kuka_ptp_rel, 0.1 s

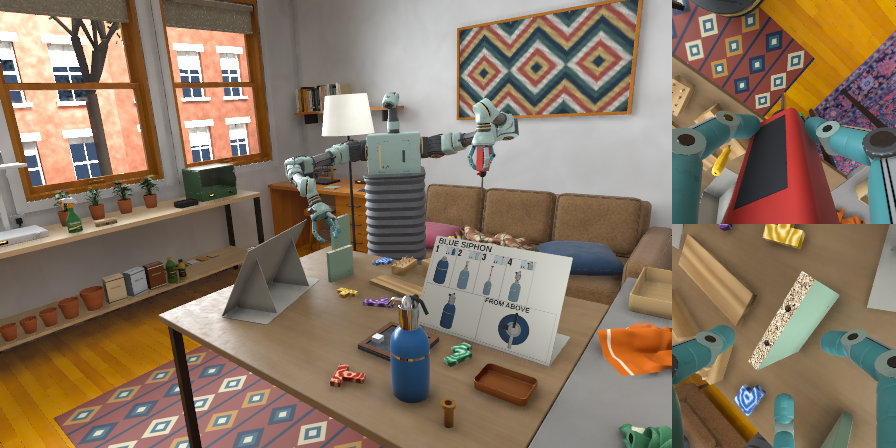R joints 80 50 -93 82 -94 56 -41, 607 -256 180, 34 44 -83, -52 -64 -56, 74, tips 0 -52 147, 36 21 147, -35 20 147. L joints 115 63 -92 100 -128 139 112, 420 388 419, 0 0 -100, -60 80 0, 40, tips 0 26 145, 26 -15 145, -24 -14 145. Torso joints 409. Base. Camera 2363 75 705, -95 -17 -26, -16 99 -7

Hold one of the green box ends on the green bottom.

R: PTP_REL {A1 1.49, A2 -6.55, A3 -3.37, A4 -7.42, A5 -0.91, A6 6.66, A7 -2.72}
R: GRIP(64.5)
R: SET_thumb({thumb_x 0.0, thumb_y 3.6, thumb_z 0.0})
R: SET_index({index_x -1.7, index_y -0.4, index_z 0.1})
R: SET_middle({middle_x 1.0, middle_y -0.6, middle_z 0.1})
L: PTP_REL {A1 0.02, A2 0.03, A3 0.01, A4 0.06, A5 0.00, A6 0.02, A7 0.02}
L: GRIP(25.7)
